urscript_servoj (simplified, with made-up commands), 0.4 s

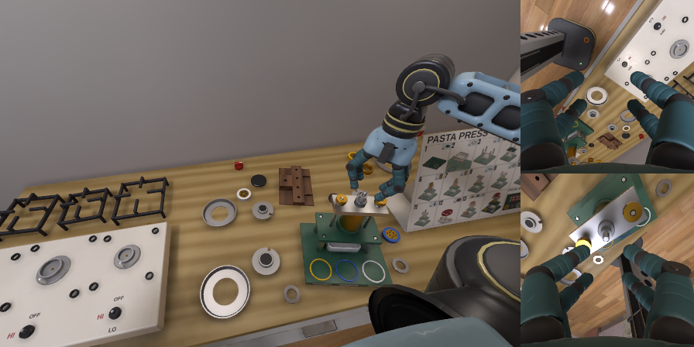R joints 76 109 -65 128 -73 96 -2, 295 -401 298, -4 10 -99, -91 -41 0, 35, tips 19 -26 131, 19 25 132, -19 26 131, -19 -25 131. L joints 115 70 -75 130 -57 113 87, 303 240 424, 0 0 -100, 94 33 0, 49, tips 19 33 131, 19 -33 131, -19 -33 131, -19 33 131. Torso joints 792. Base. Head -29 46. Camera 122 -39 668, 61 -33 -72, -48 -88 0
right: servoj([1.3232, 1.9005, -1.1428, 2.2392, -1.2823, 1.6758, -0.0414])
right: rq_move(176)
right: set_thumb([0.019, -0.026, 0.131])
right: set_index([0.019, 0.025, 0.132])
right: set_middle([-0.019, 0.026, 0.131])
right: set_ring([-0.019, -0.025, 0.131])
left: servoj([2.0144, 1.2260, -1.3123, 2.2624, -0.9886, 1.9671, 1.5131])
left: rq_move(143)
left: set_thumb([0.019, 0.033, 0.131])
left: set_index([0.019, -0.033, 0.131])
left: set_middle([-0.019, -0.033, 0.131])
left: set_ring([-0.019, 0.033, 0.131])
set_torso([0.792])
set_base([0.000, 0.000, 0.0000])
set_head([-0.4990, 0.8001])

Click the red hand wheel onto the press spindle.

right: servoj([1.3239, 1.8937, -1.1157, 2.2268, -1.2661, 1.6966, 0.0017])
right: rq_move(174)
right: set_ring([-0.019, -0.026, 0.131])
left: servoj([2.0151, 1.2249, -1.3120, 2.2608, -0.9880, 1.9681, 1.5132])
left: rq_move(141)
set_base([0.000, 0.000, 0.0001])
set_head([-0.4966, 0.8001])
